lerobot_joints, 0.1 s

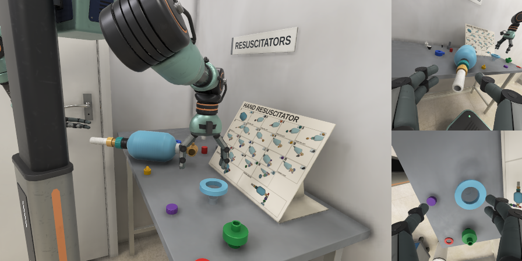R joints -44 43 130 31 -79 61, 211 -332 127, 0 2 -100, 83 -56 -1, 102, tips 0 -60 146, 12 59 147, -12 59 147. L joints -53 33 71 160 -76 -58, 126 312 124, 70 -71 -12, -69 -71 16, 66, tips 0 42 146, 12 -41 147, -12 -41 146. Torso joints 937. Base. Camera -280 -766 396, 70 67 -25, 70 -71 4
{"right_j1.pos": -43.6, "right_j2.pos": 43.3, "right_j3.pos": 130.3, "right_j4.pos": 31.2, "right_j5.pos": -78.9, "right_j6.pos": 60.9, "right_grip.pos": 81, "right_thumb_x.pos": 0.0, "right_thumb_y.pos": -60.4, "right_thumb_z.pos": 145.6, "right_index_x.pos": 11.5, "right_index_y.pos": 59.3, "right_index_z.pos": 146.7, "right_middle_x.pos": -11.5, "right_middle_y.pos": 59.1, "right_middle_z.pos": 146.8, "left_j1.pos": -52.7, "left_j2.pos": 32.5, "left_j3.pos": 71.3, "left_j4.pos": 159.7, "left_j5.pos": -76.0, "left_j6.pos": -57.9, "left_grip.pos": 52, "left_thumb_x.pos": 0.0, "left_thumb_y.pos": 41.9, "left_thumb_z.pos": 145.5, "left_index_x.pos": 11.5, "left_index_y.pos": -40.7, "left_index_z.pos": 146.7, "left_middle_x.pos": -11.5, "left_middle_y.pos": -40.7, "left_middle_z.pos": 146.3, "t1.pos": 936.7, "forward.pos": 0.0, "left.pos": 0.0, "turn_left.pos": 0.0}

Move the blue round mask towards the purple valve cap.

{"right_j1.pos": -44.0, "right_j2.pos": 44.3, "right_j3.pos": 130.1, "right_j4.pos": 31.8, "right_j5.pos": -78.0, "right_j6.pos": 61.4, "right_grip.pos": 82, "right_thumb_x.pos": 0.0, "right_thumb_y.pos": -61.0, "right_thumb_z.pos": 145.4, "right_index_x.pos": 11.5, "right_index_y.pos": 59.1, "right_index_z.pos": 146.5, "right_middle_x.pos": -11.5, "right_middle_y.pos": 59.5, "right_middle_z.pos": 146.8, "left_j1.pos": -53.0, "left_j2.pos": 32.4, "left_j3.pos": 71.9, "left_j4.pos": 159.6, "left_j5.pos": -75.7, "left_j6.pos": -58.2, "left_grip.pos": 52, "left_thumb_x.pos": 0.0, "left_thumb_y.pos": 42.2, "left_thumb_z.pos": 145.5, "left_index_x.pos": 11.5, "left_index_y.pos": -40.4, "left_index_z.pos": 146.7, "left_middle_x.pos": -11.5, "left_middle_y.pos": -40.5, "left_middle_z.pos": 146.3, "t1.pos": 936.7, "forward.pos": -1.3, "left.pos": 40.9, "turn_left.pos": 6.2}
